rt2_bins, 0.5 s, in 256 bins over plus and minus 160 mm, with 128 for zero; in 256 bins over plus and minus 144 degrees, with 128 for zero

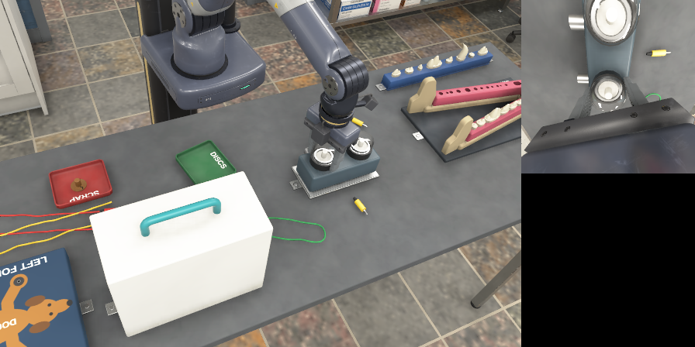R 581 47 941, 0 0 -100, 98 20 0, 57. Camera 1081 -496 1756, -50 38 -78, 52 85 8

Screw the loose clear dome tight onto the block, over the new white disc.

0 128 128 129 128 128 112 145
